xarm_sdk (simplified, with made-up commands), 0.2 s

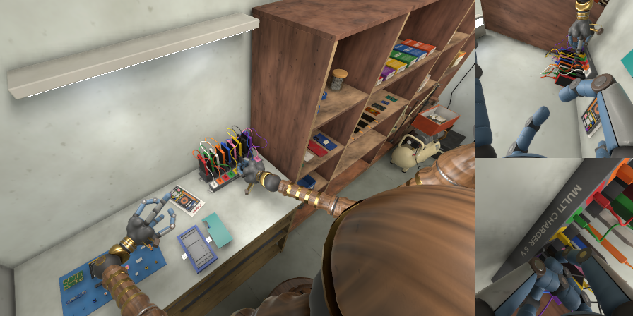R 796 -115 60, 90 -4 -43, 42 -8 90, 0, tips 0 33 116, 9 7 176, 0 -8 151, -10 7 177. L 705 341 217, 37 -93 -4, -85 -32 -42, 30, tips 0 25 163, 146 0 158, 0 -25 162, -144 0 160. Base. Camera 138 368 1020, 55 -38 -74, -59 -81 -3
right.set_servo_cartesian([795.9, -115.4, 59.9, 115.4, -3.3, 85.6])
right.set_gripper_position(0)
right.move_thumb(0.0, 32.8, 116.5)
right.move_index(9.3, 7.2, 176.2)
right.move_middle(0.4, -7.8, 151.4)
right.move_ring(-10.0, 7.3, 176.5)
left.set_servo_cartesian([704.6, 340.8, 216.8, -95.6, -64.8, -153.1])
left.set_gripper_position(129)
left.move_thumb(0.0, 24.7, 162.7)
left.move_index(145.9, 0.1, 157.5)
left.move_middle(0.1, -24.5, 162.5)
left.move_ring(-143.7, -0.2, 159.7)
base.move(0.0, 0.0, 0.0)

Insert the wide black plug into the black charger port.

right.set_servo_cartesian([794.0, -114.9, 50.9, 116.0, -3.3, 85.6])
right.move_thumb(0.0, 34.7, 121.7)
right.move_index(-9.4, 0.7, 164.5)
right.move_middle(0.1, -20.8, 139.4)
right.move_ring(11.1, 1.4, 162.6)
left.set_servo_cartesian([704.9, 340.7, 216.6, -95.6, -64.9, -153.1])
left.set_gripper_position(127)
left.move_thumb(0.0, 24.9, 162.7)
left.move_index(146.2, 0.1, 157.1)
left.move_middle(0.5, -24.6, 161.9)
left.move_ring(-147.0, -0.2, 156.5)
base.move(-0.1, 0.1, 0.0)
